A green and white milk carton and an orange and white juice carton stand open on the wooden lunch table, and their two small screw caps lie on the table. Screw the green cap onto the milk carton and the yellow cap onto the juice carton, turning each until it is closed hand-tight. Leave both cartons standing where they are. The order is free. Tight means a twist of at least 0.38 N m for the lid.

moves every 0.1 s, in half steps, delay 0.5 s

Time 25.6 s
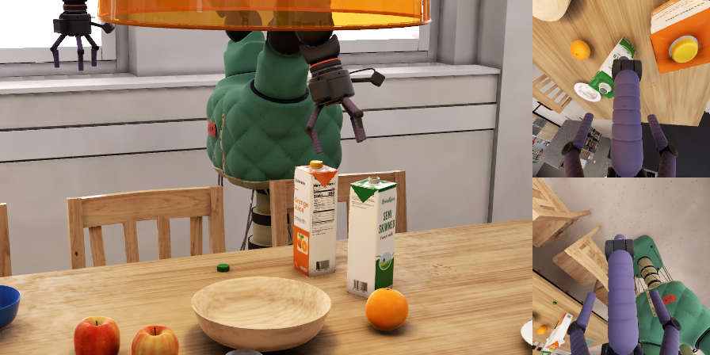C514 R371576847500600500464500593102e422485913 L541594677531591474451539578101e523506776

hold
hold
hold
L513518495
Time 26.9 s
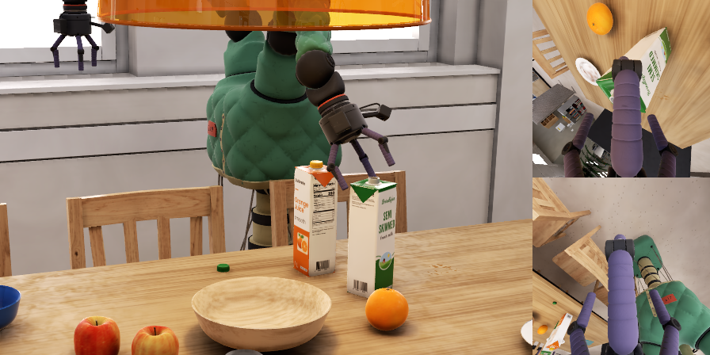C514 R371576847500600500464500593102e422485913 L551608666544582464437557553101e523523769

hold
L503496503
L503488503
L501476503
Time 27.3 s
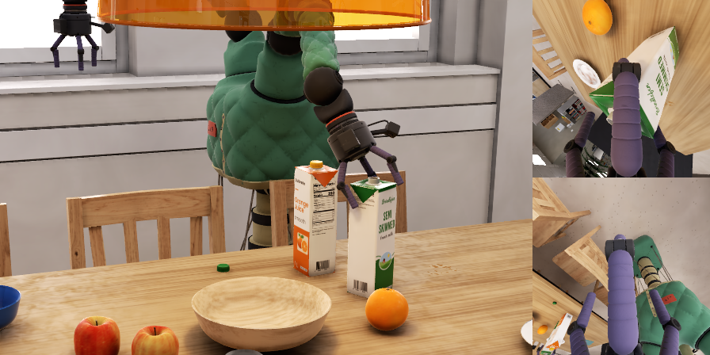C514 R371576847500600500464500593102e422485913 L554615663544582463437558552091e524531766

L501466503500500500506
L501456503
L499456502
hold
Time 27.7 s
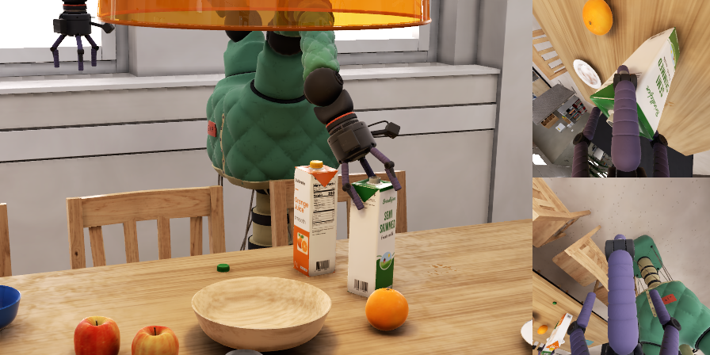C514 R371576847500600500464500593102e422485913 L554615663544582463437558552078e524531766

hold
hold
hold
L501488503
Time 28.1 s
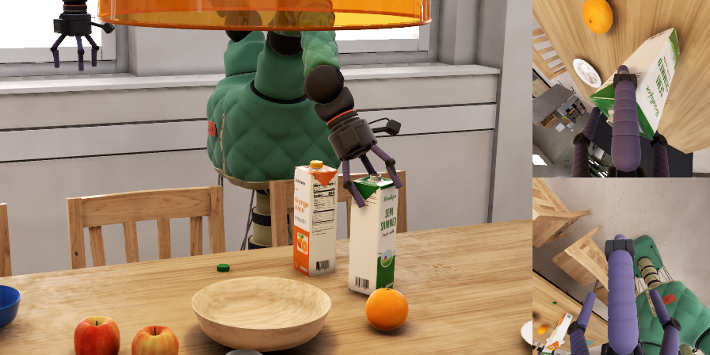C514 R371576847500600500464500593102e422485913 L555612663545582464437557553078e524529767

hold
hold
hold
hold
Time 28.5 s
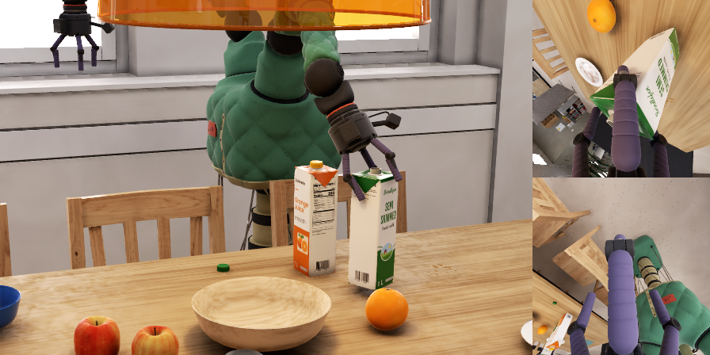C514 R371576847500600500464500593102e422485913 L555610663544582463437558553077e524528767

L504490521
L509490542
L518488572
L523490592
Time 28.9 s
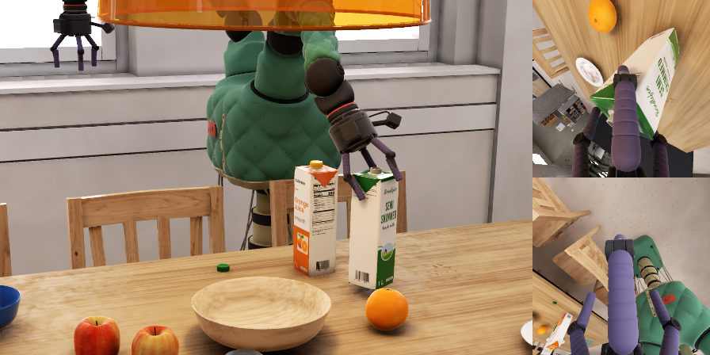C514 R371576847500600500464500593102e422485913 L555610662544582463437558552077e524528767

L526500599e515440547
L523512592e512464539
L515522564
L507526535502498501523
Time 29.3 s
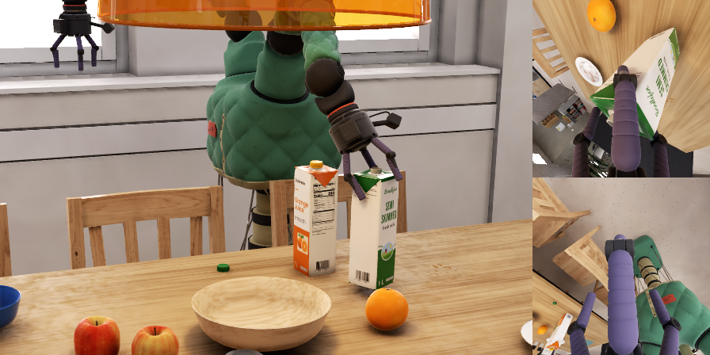C514 R371576847500600500464500593102e422485913 L555610664544581463437558552077e524525768

L501518513
hold
hold
hold
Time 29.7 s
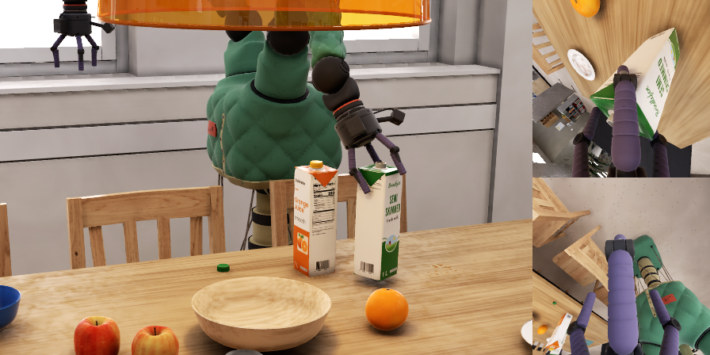C514 R371575847500600500464500593102e422485913 L559611680544581463437558552077e527514776

hold
hold
hold
hold
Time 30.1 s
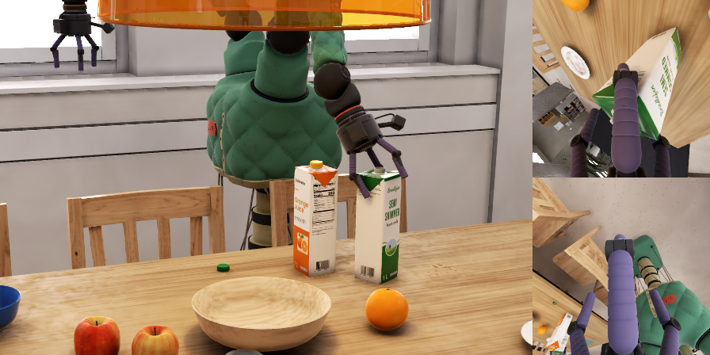C514 R371576847500600500464500593102e422485913 L560614683545582463437558552090e528514778

hold
L490474513
L477450525
L461418538
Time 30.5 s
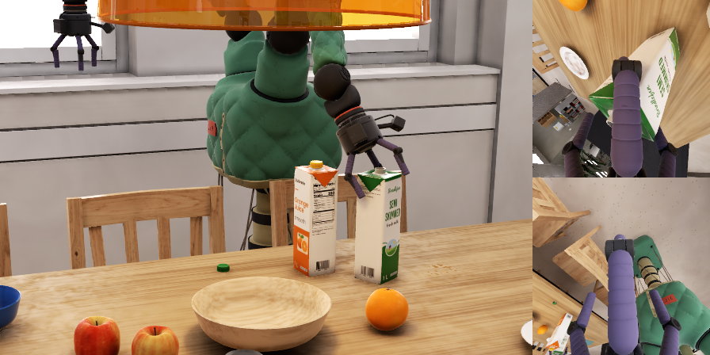C514 R371576847500600500464500593102e422485913 L560615683544582464437557552101e528514777

L447404545498496504500
L422410542495482513500
L397426529490466524460
L378448519488448534460
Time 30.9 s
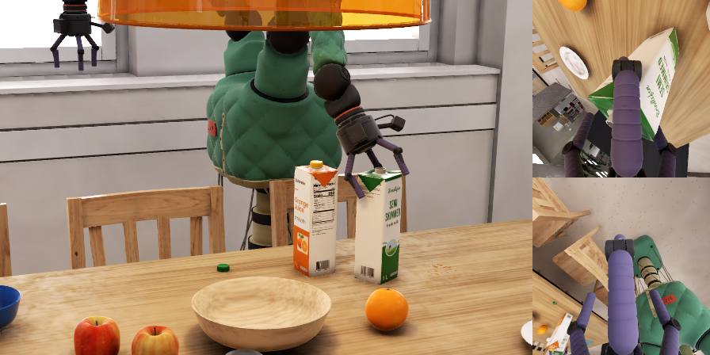C514 R371576847500600500464500593102e422485913 L560615684544582464437557552101e528514778

L368460511488438540460
L363468509487432542500
L360474510487428542460
L360490510489424543464
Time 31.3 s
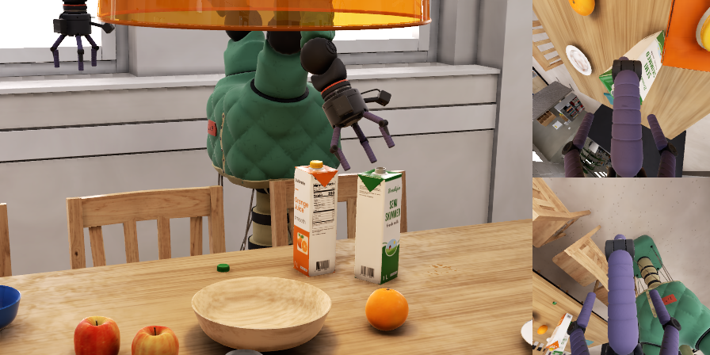C514 R371576847500600500464500593102e422485913 L553602689544582463436557551101e524501785

L365512508491418544500
L380548507493416543500
L398580506495414539500
L415604506498418536500
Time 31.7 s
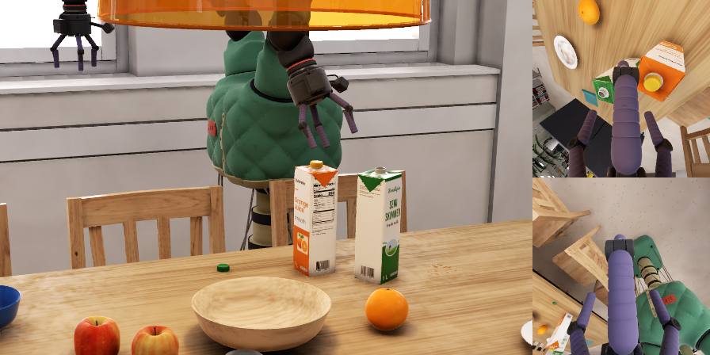C514 R371576847500600500464500593102e422485913 L530593692537588470412543520082e518497787

L429616505500420532500
L435620506501424529500
L437620507505424526500
L437620507505424524500
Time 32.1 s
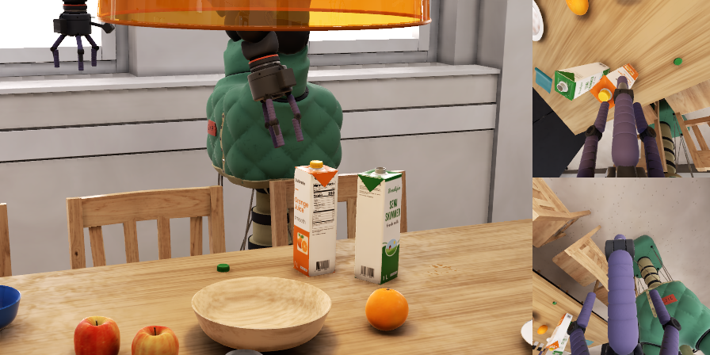C514 R371576847500600500464500593102e422485913 L506594693526594479406520474046e511501784

L439620506508424523500
L446622506507434520500
L457620504507446516500
L472604504503466510500
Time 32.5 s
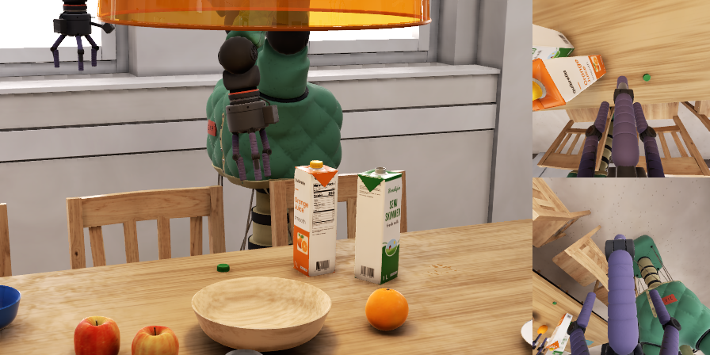C514 R371576847500600500464500593102e422485913 L493614694514598489427503432046e506514776

L486580503500482504500
L497546503
L501518503499498502500
hold
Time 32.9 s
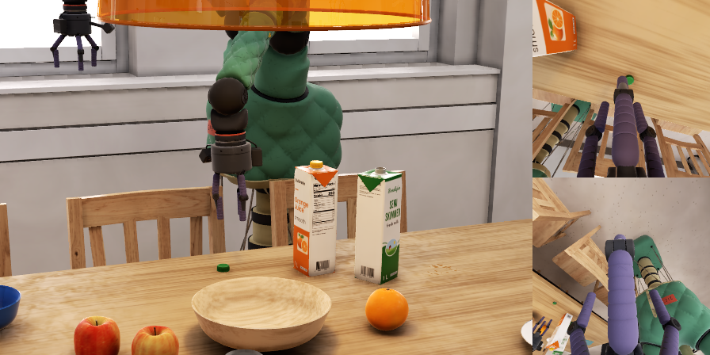C514 R371576847500600500464500593102e422484913 L482635694504600498463500407046e501532770

hold
hold
L499520502
L499542502
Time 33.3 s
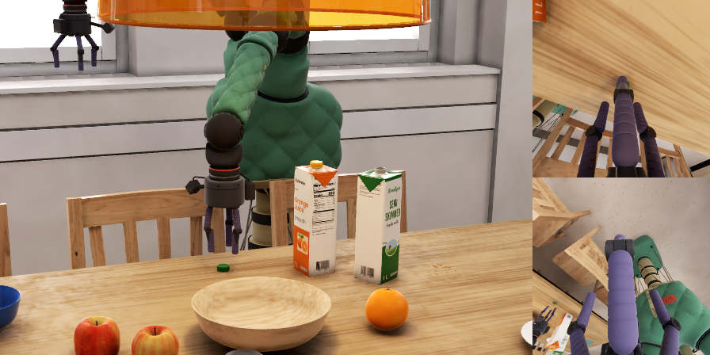C514 R371576847500600500464500593102e422484913 L478651694500600500478500402046e499546768

L498554504
L498544499
L497524501
L499508502
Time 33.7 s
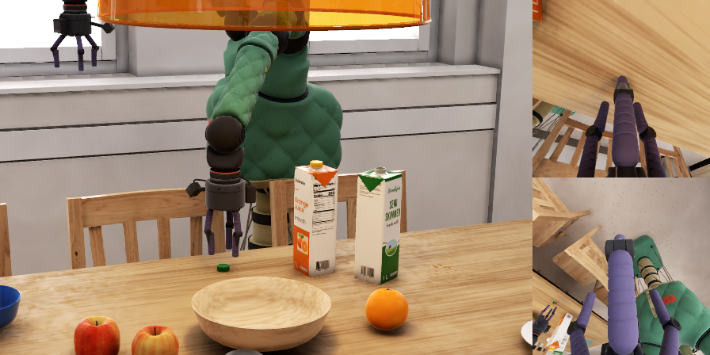C514 R371576847500600500464500593102e422484913 L478652694500600500479500402046e499546768

hold
L501498503500500500460
L501498503500500500460
L501498503500500500460
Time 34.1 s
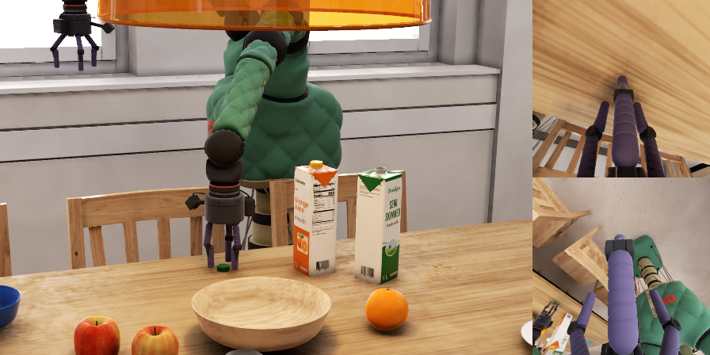C514 R371576847500600500464500593102e422485913 L478660694500600501478501402046e498554767

hold
hold
L500498504500500500463
hold
hold
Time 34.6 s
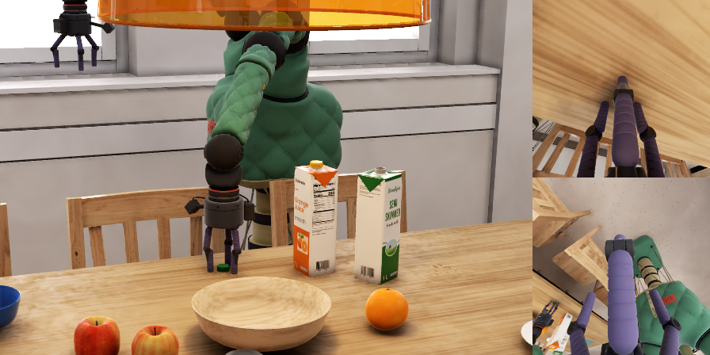C514 R371576847500600500464500593102e422484913 L478661694500600500479500402046e498555767

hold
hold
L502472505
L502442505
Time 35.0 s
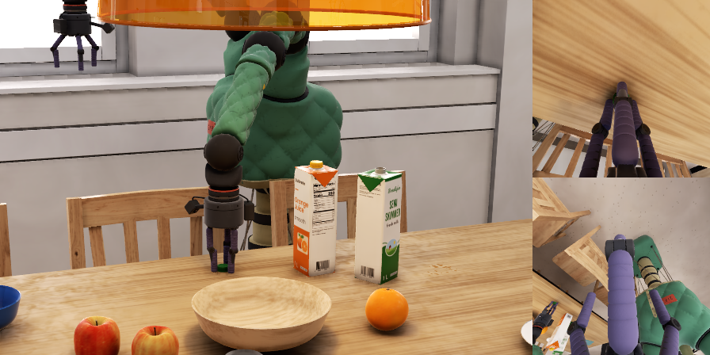C514 R371576847500600500464500593102e422485913 L478661694500600500478500402028e498555767

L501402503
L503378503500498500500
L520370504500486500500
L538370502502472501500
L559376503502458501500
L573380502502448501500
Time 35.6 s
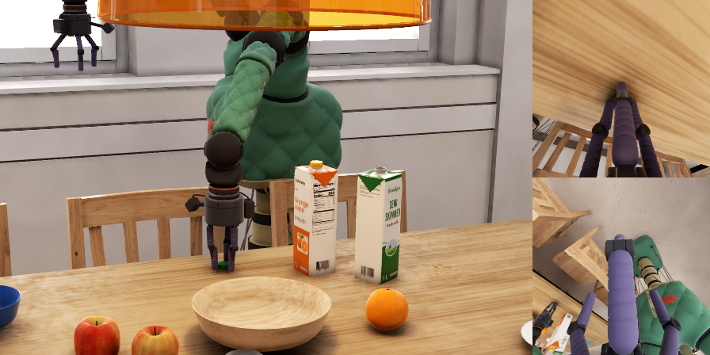C514 R371576847500600500464500593102e422485913 L478658694500600500478500402028e499552767

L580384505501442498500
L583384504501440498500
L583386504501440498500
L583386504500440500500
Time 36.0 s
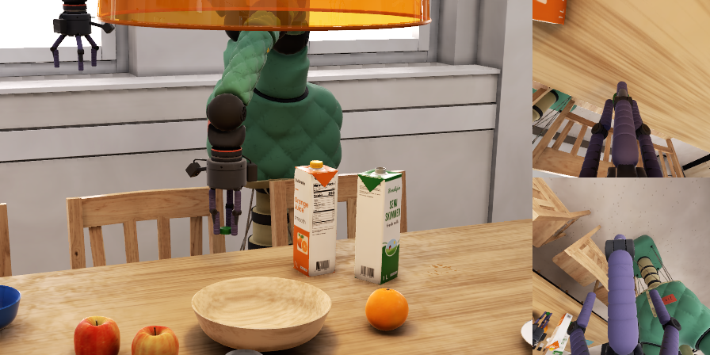C514 R371576847500600500464500593102e422484913 L480638694500600499485499401029e501535769

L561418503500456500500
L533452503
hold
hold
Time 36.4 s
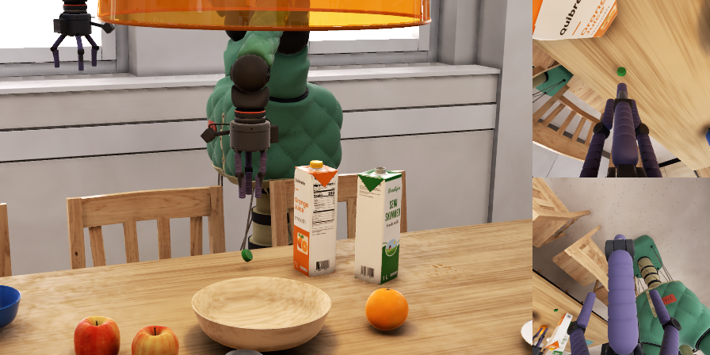C514 R371576847500600500464500593102e422485913 L493618694500600500517500402017e509520773

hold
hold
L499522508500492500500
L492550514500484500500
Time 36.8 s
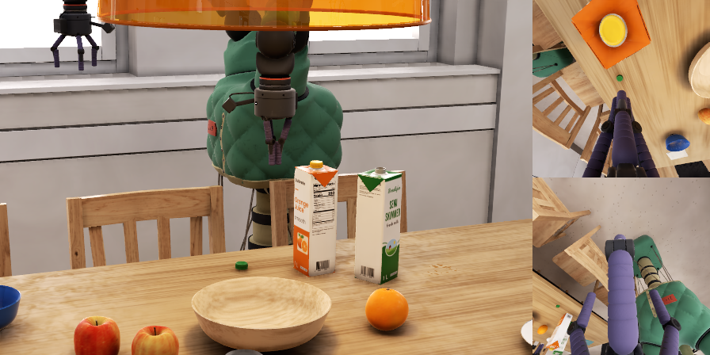C514 R371575847500600500464500593102e422485913 L504603694500600499544499410002e514511776

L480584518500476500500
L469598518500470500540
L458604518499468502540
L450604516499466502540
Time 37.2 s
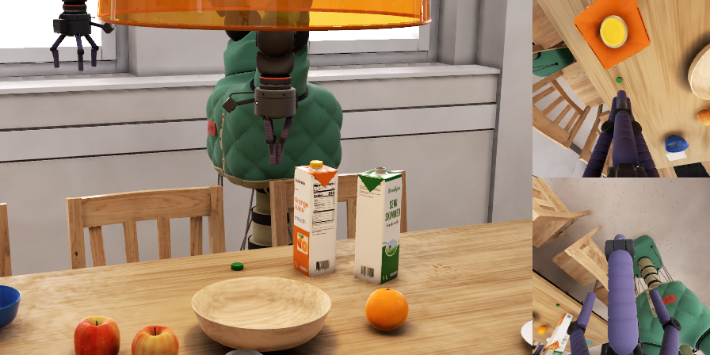C514 R371576847500600500464500593102e422485913 L504603694500600500544500410002e514511776

L445602514497466501540
L442602515498468499540
L448602511498474499532
L460600508500480500500
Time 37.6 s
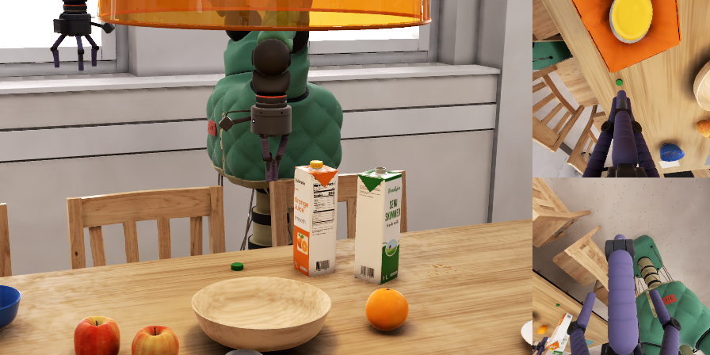C514 R371576847500600500464500593102e422485913 L501615696500600500555500416002e513516775

L476586505499488502500
L490566504
L497536503497498501500
L500514504
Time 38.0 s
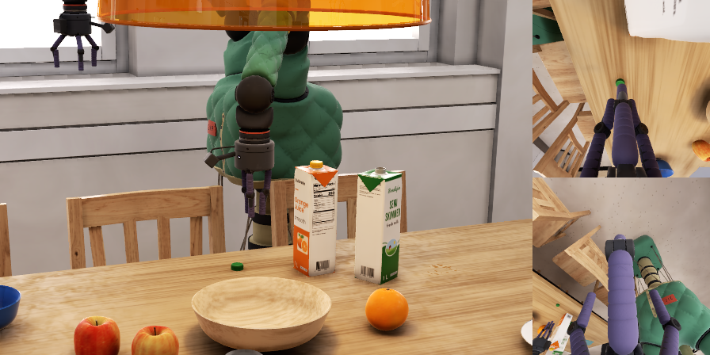C514 R371576847500600500464500593102e422485913 L492634698500600500570500429031e508527772

hold
hold
L501496503
hold
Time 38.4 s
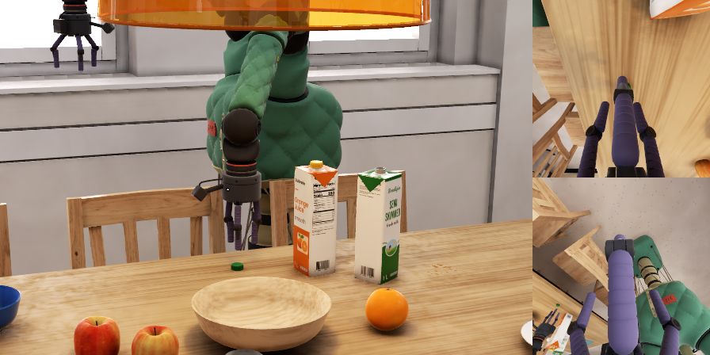C514 R371576847500600500464500593102e422484913 L487649699500600501576500435046e505539769

hold
L496518494
L490538487
L490552487
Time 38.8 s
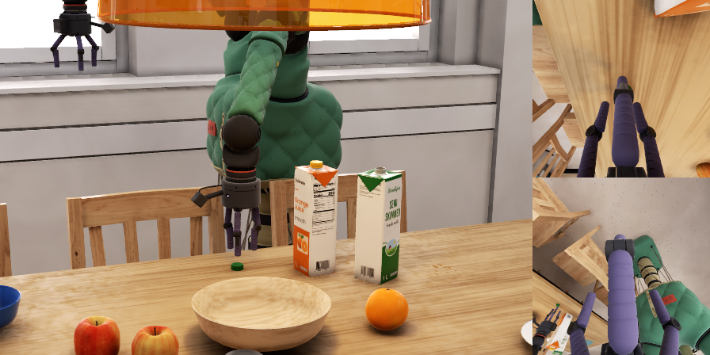C514 R371576847500600500464500593102e422484913 L486652699500600500577500436046e504540769

L495546491
L499528497
L501510503
hold
L500500504500500500460
L500500504500500500460
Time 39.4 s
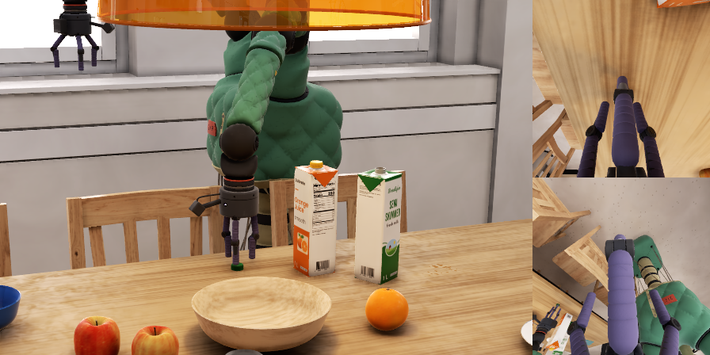C514 R371576847500600500464500593102e422485913 L485658697500600500577500436046e503547768

L500500504500500500490
L500500504500500500460
L500502504500500500470
hold
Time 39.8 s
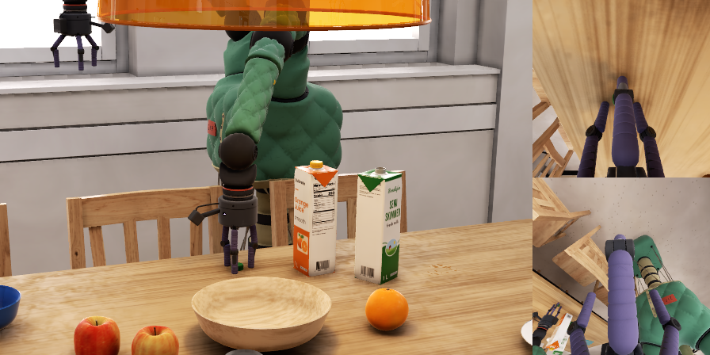C514 R371576847500600500464500593102e422484913 L485661696500600500577500436046e502551767

hold
hold
hold
hold
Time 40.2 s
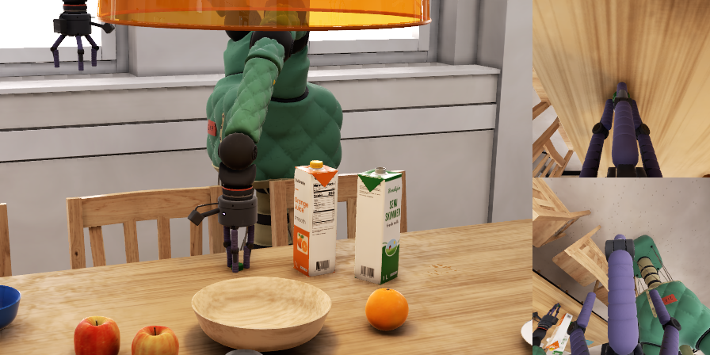C514 R371576847500600500464500593102e422485913 L485661696500600500577500436028e502551767

hold
hold
L502474505
L502446505
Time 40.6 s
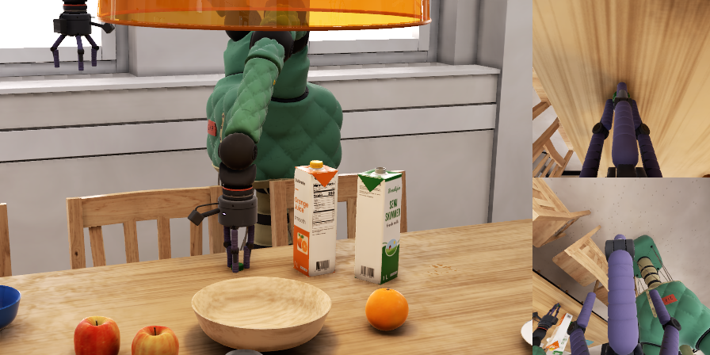C514 R371576847500600500464500593102e422485913 L485661696500600500577500436026e502551767

L501404503
L501376503
L501362503
L503360503
L506360502
L513362505502498501500
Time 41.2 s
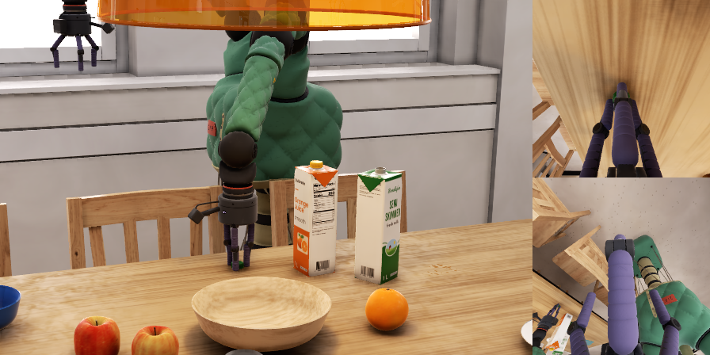C514 R371576847500600500464500593102e422485913 L485659697500600500577500436026e503548768

L536372513502492501500
L565384520502486501500
L591398526502482501500
L603406529500480500500
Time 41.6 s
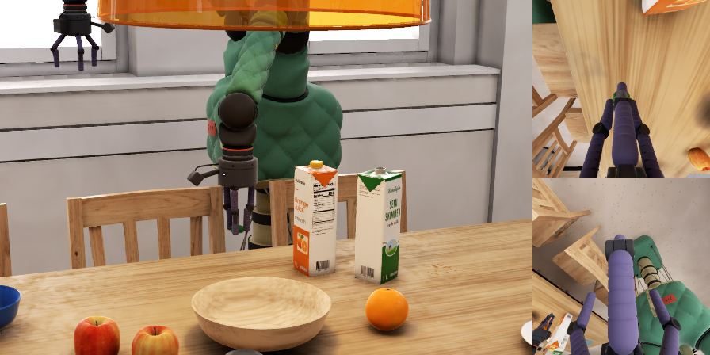C514 R371576847500600500464500593102e422484913 L485637697500600499577500436026e504531770

L606412530500478500500
L608418527501478498500
L616432517503478499500
L624450503503478499500
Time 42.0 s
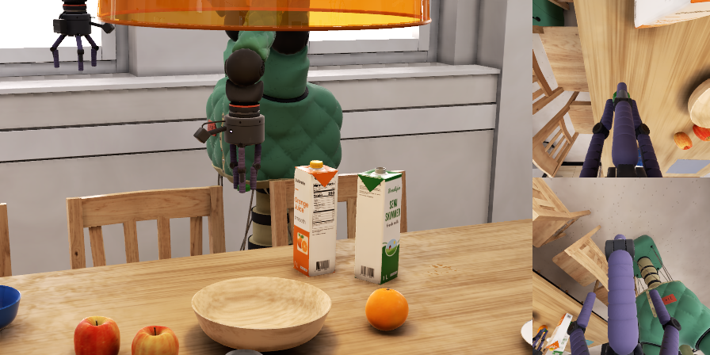C514 R371576847500600500464500593102e422485913 L490616698500600500579500439026e508516775

L630476488500476500500
L633496476500476500500
L632512468500478500500
L630520462500480500500
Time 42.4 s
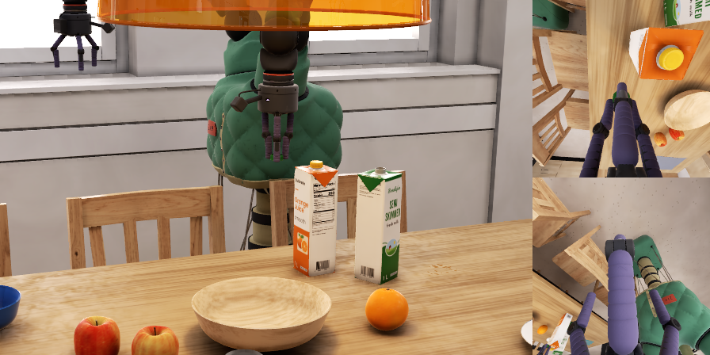C514 R371576847500600500464500593102e422485913 L507601703499600499586500449026e517503782

L625522458498482499500
L620518460499486497500
L601512465
L576506473
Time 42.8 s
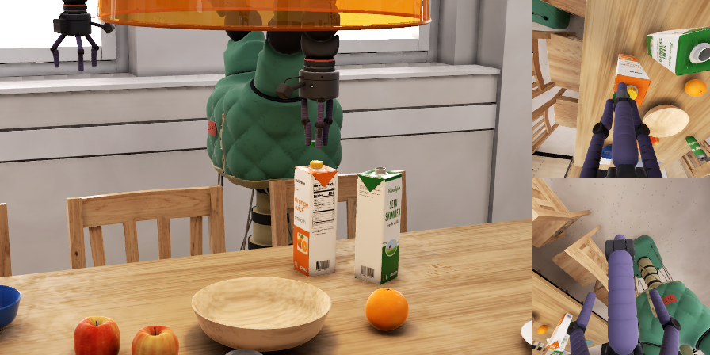C514 R371576847500600500464500593102e422485913 L529595701499600500592501461026e525502783

L545502484
L523498492
hold
hold
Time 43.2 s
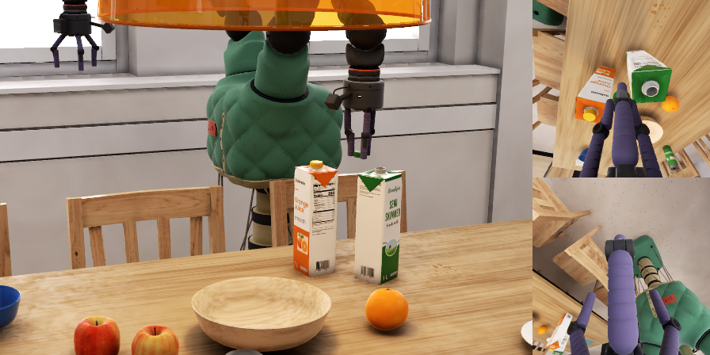C514 R371576847500600500464500593102e422485913 L550599694499600500596501472026e534513776

hold
hold
hold
hold
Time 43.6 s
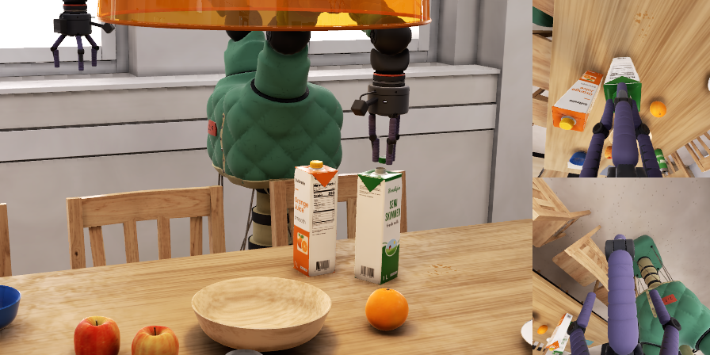C514 R371576847500600500464500593102e422485913 L560601690500600500596500473026e538521773

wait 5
L496496498499488502500
L492498493499478502500
L489500489500468500500
L487500488500466500500
L487498488500466500500
L489498491500470500500
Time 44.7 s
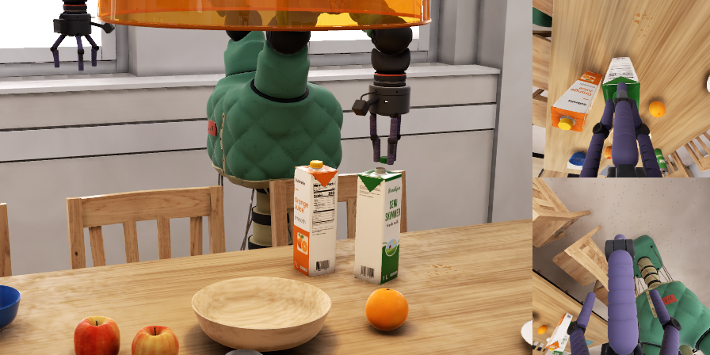C514 R371576847500600500464500593102e422485913 L561601690500600500596500473026e538521773

L492500493498480499500
L496506498
L499506502
L500508504
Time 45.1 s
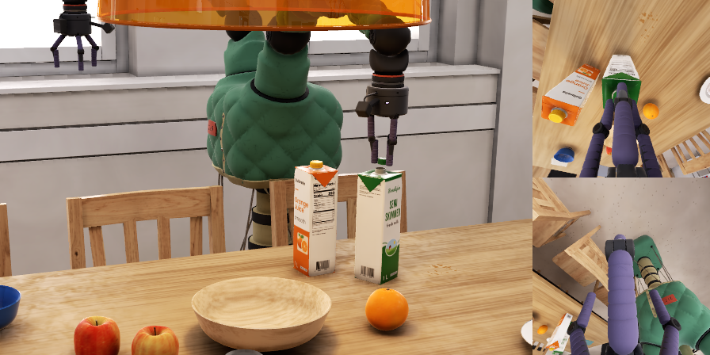C514 R371576847500600500464500593102e422485913 L559601688500600500599500488026e538524771

L500508504
L500508504
hold
hold
